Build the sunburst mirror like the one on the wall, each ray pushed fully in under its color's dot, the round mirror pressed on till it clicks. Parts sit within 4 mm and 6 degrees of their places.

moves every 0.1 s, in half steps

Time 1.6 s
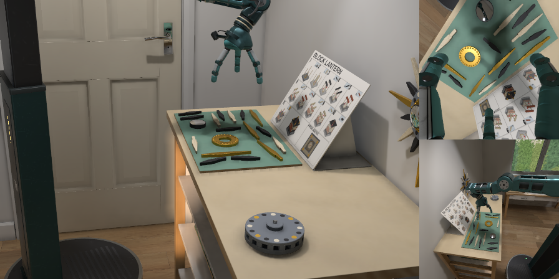C523 R523630704500600500589500545148t500416653i573542653m427542653e476552717

hold
R502502506500498500500
R509506526503488498500
R518516563509472496500
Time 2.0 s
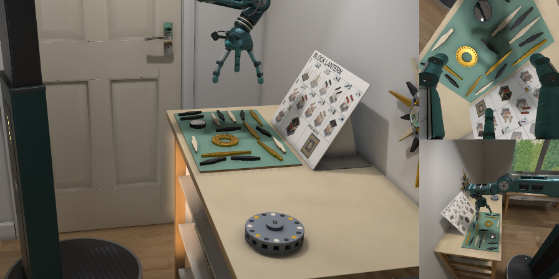C523 R524631708501600502586498551148t500416653i573542653m427542653e476553719

R524524606513456493500
R523534646517440493500e490546579
R516538678519424492500e480560593
R498542700521412492500e467568602
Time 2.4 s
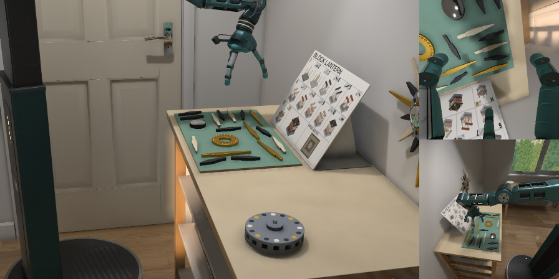C523 R528639742502599516552486584148t500416653i573542653m427542653e474562734

R476542711520404493500
R455540705517400493500
R435536694514400492500
R422532669511408495500
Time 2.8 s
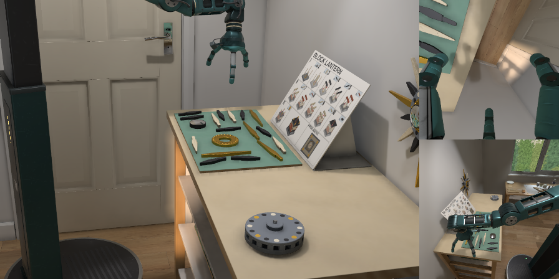C523 R517647785490597524481474595148t500416653i573542653m427542653e463577756

R418528643507416495500
R426522610504430495500
R438516579504448495500
R459510546503466498500
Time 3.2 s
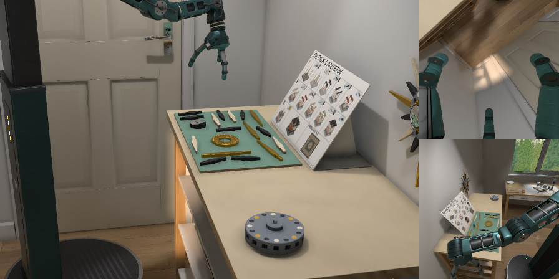C523 R502651807483597520439474575148t500416653i573542653m427542653e450586768

R482506520
hold
R502500499500500500500
hold
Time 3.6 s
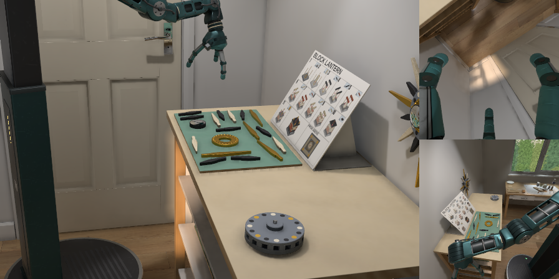C523 R501652808482596519436474572148t500416653i573542653m427542653e448587769

hold
R496500505503498500500
R492500513506492501500
R493502515506490501500
hold
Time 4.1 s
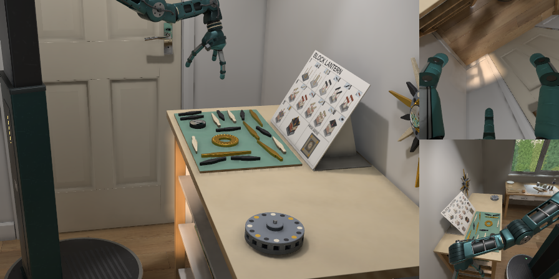C523 R500652810481596521433471569148t500416653i573542653m427542653e447588769

hold
hold
hold
B500500495
B500500487
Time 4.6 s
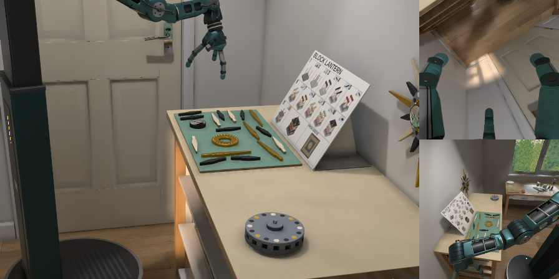C523 R500652810481596522433471569148t500416653i573542653m427542653e448588769

B500500476
R500500497 B500500468
B500500460
B500500452
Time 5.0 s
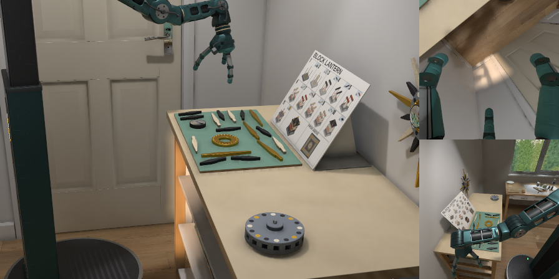C523 R510652796483596523441471575148t500416653i573542653m427542653e452588762

R502498499 B500500445
B500500438
R500500497 B500500433
R500500497 B500500428
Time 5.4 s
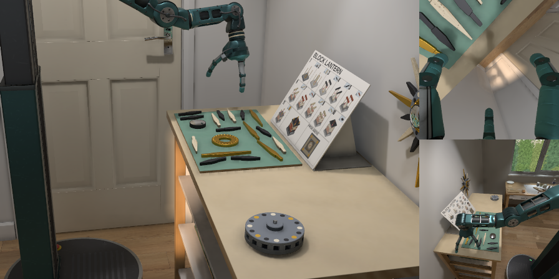C523 R523652768488596526456471585148t500416653i573542653m427542653e459588747

B500500424
B500500421
B500500419
B500500418
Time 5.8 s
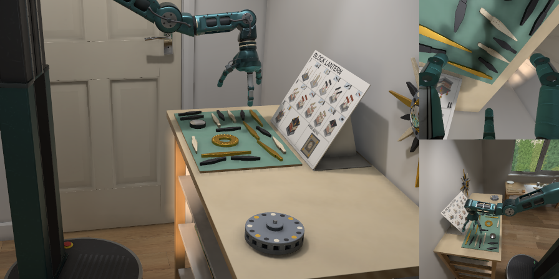C523 R531652731495596528478471593148t500416653i573542653m427542653e465588726

B500500417
B500500419
B500500420
B500500422
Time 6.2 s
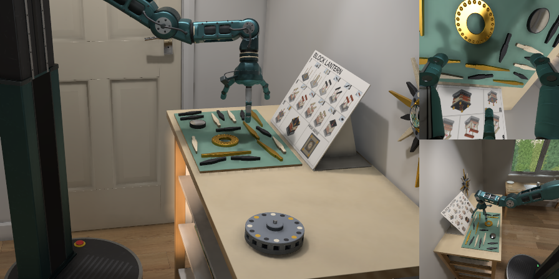C523 R530652692502596529501471596148t500416653i573542653m427542653e464588703

B500500426
B500500433
B500500438
B500500444
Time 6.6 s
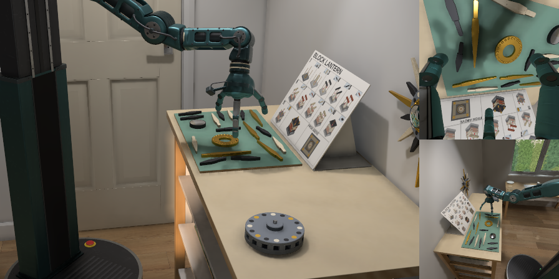C523 R523652661507596528520471594148t500416653i573542653m427542653e460588684

B500500451
B500500458
R501500502 B500500467
B500500476
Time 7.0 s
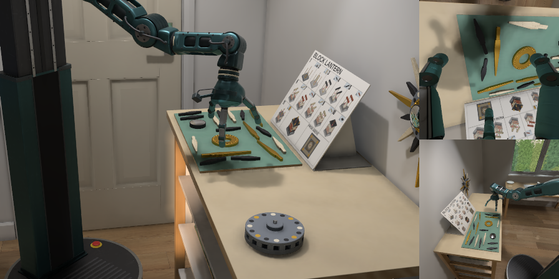C523 R515652644511596527531471591148t500416653i573542653m427542653e455588673

R502500503 B500500485
R501500504 B500500493
B505500493
B514500485
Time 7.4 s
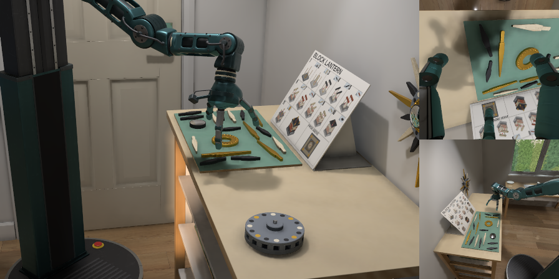C523 R514651640512596526533471590148t500416653i573542653m427542653e454589671

B525499471
R504504492 B535499459
R505506489 B544498449
B552497440
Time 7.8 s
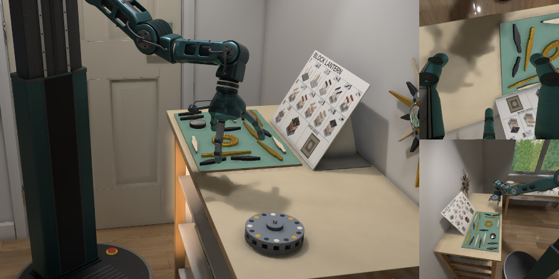C523 R515652611515596525545471585148t500416653i573542653m427542653e459589653

R501502494 B558496432
B563496428
R498500497 B566496426
B567495424
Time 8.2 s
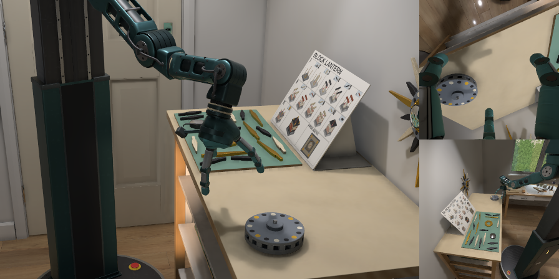C523 R509652563520596521562471573148t500416653i573542653m427542653e463588617

B566495423
B564495426
B560496433
B554497439
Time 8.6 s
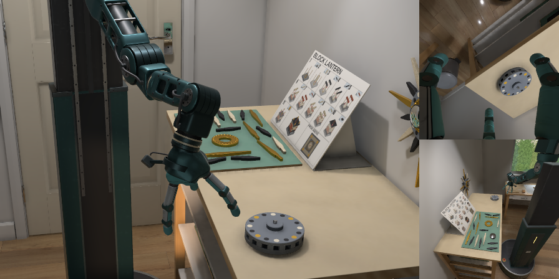C523 R492652518524596516577471557148t500416653i573542653m427542653e459588580

B546497448
B537498456
R499496506 B528498469
R500496507 B518499481
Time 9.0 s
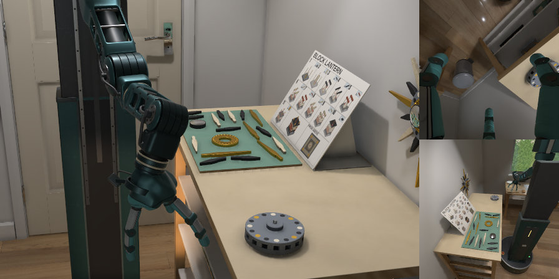C523 R478652495526596514583471547148t500416653i573542653m427542653e452588558

R502496506
R505496507
hold
hold
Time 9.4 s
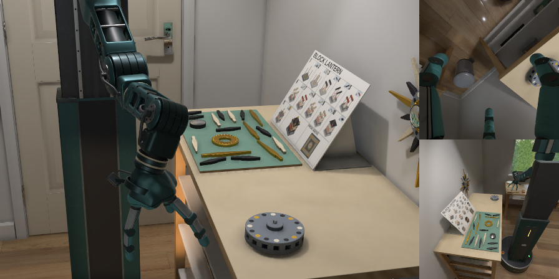C523 R479651496526596513583471547148t500416653i573542653m427542653e452588556

hold
hold
hold
hold
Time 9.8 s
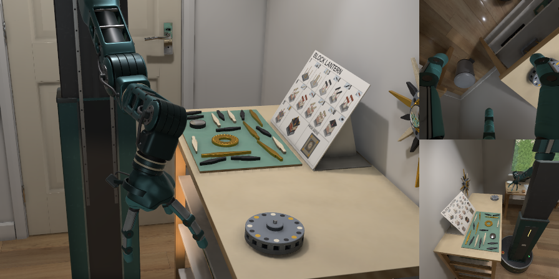C523 R479652494526596513583471547148t500416653i573542653m427542653e452588556

hold
R515502511498488504500
R535508522496474508500
R563514541492454513500
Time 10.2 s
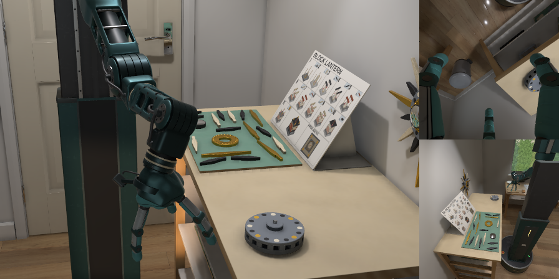C523 R483653498520597514577476558148t500416653i573542653m427542653e455589558

R588516558489436515500
R603518572489426515500
R609518580488422514500
R607518581489424508500
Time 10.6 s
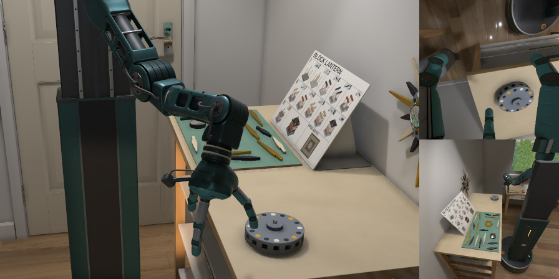C523 R505657513501599511536489593148t500416653i573542653m427542653e466596571

R604518583491426504500
R602516584493428500500
R599514587493430497500
R594512583493434493500
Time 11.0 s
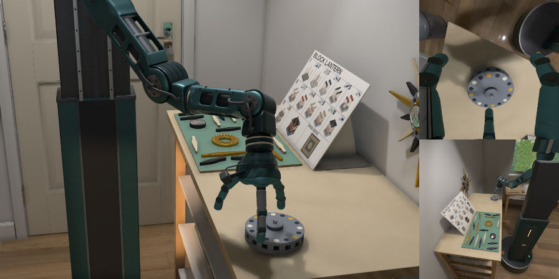C523 R527660531496600504483495598148t500416653i573542653m427542653e473601584

R582512577493442493500
R562508559495458493500
R538504539497474495500
R517502517499486496500
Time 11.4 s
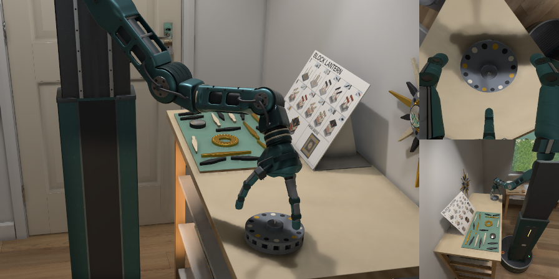C523 R539662543499600499455500589148t500416653i573542653m427542653e475603592

R505502504500496497500
hold
hold
R498520501
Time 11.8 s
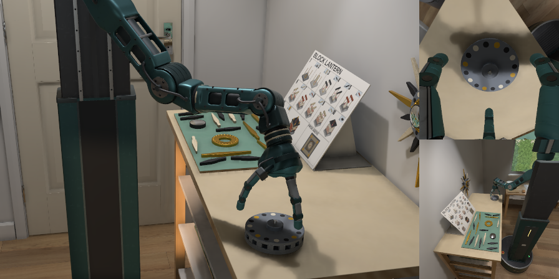C523 R540662543500600500455500589148t500416653i573542653m427542653e475604592

R498542501
R498556501
R500556500
R500548500
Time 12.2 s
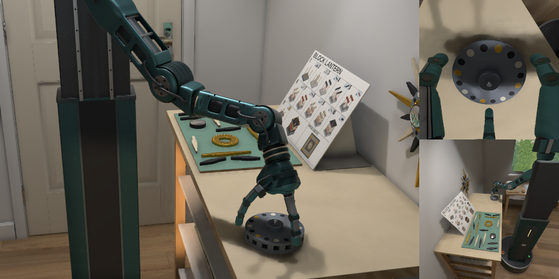C523 R539674543500600500455500589148t500416653i573542653m427542653e476603592

R500534500
R498516501500500500500
R500504500
R500500500
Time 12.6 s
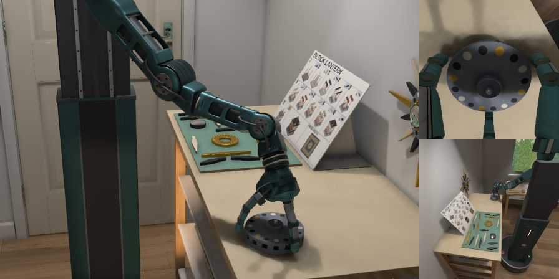C523 R539677543500600500455500589148t500416653i573542653m427542653e477601591

Rt500503500i498499500m502499500
Rt500505500i496498500m504498500
Ri496498500m504498500
Rt500504500i496498500m504498500
Rt500503500i496498500m504498500
Rt500503500i496498500m504498500
Rt500502500i497498500m503498500
Rt500503501i494497501m506497501
Rt500515503i479488503m521488503
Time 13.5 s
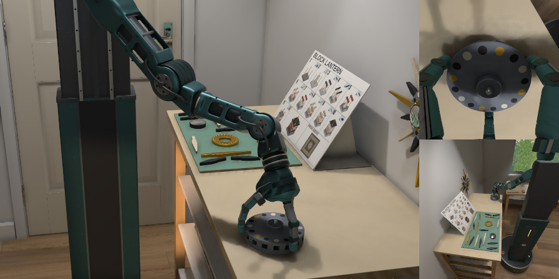C523 R539677543500600500455500589136t500423653i566538652m434538652e477601591

Rt500527503i464479502m536479502
Rt500531502i459476500m541476500
hold
hold
hold
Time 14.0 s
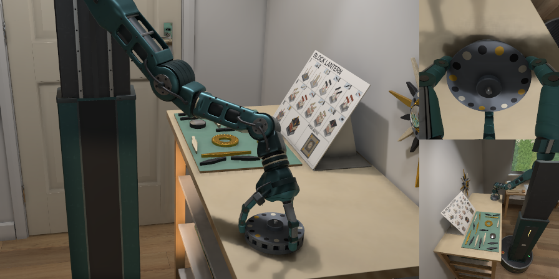C523 R539677543500600500455500589132t500425653i564537653m436537653e476602591

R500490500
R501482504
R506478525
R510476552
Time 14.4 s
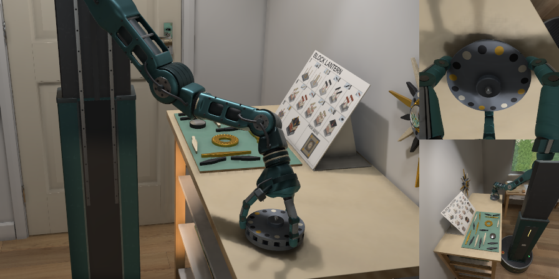C523 R540675547500600500455500589131t500425653i564537653m437537653e475604593

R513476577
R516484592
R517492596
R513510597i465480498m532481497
